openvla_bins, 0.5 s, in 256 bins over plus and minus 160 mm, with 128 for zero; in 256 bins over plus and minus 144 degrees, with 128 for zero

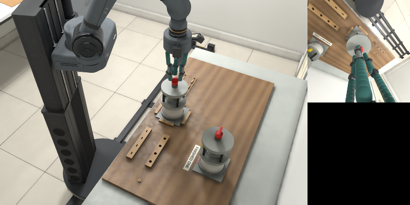R 86 -107 1245, 1 70 72, -83 -39 39, 30. Base. Camera 1070, 0 -70 -72

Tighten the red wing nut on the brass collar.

128 101 100 128 128 128 59 128 128 128
